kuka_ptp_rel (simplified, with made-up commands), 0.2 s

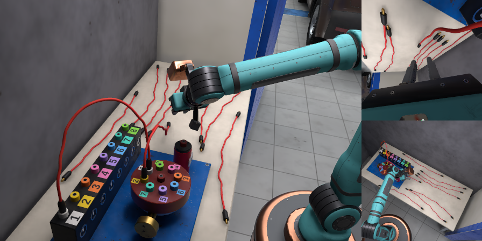R joints -10 -6 113 -43 65 88, 648 -38 149, 31 -58 -75, 88 47 0, 27. Base. Camera 600 834 704, 4 -83 -56, -99 -10 7

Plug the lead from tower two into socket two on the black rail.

PTP_REL {A1 4.07, A2 3.01, A3 -1.75, A4 2.07, A5 1.29, A6 3.05}
